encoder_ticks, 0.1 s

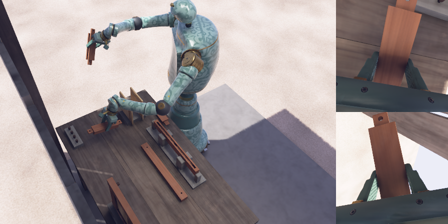R joints 84 9 -63 78 66 -116 -26, 653 -73 1215, 72 -17 -67, 65 50 58, 50. L joints 50 41 -52 75 65 -82 -101, 590 364 918, 39 12 -91, 46 -88 8, 49. Torso joints 417. Base. Camera 385 1552 2388, -11 -65 -75, -99 11 4
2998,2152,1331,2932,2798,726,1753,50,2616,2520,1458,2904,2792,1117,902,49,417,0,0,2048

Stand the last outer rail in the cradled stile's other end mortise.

2998,2153,1331,2933,2799,725,1755,39,2566,2591,1473,3031,2698,1208,923,39,417,0,0,2048
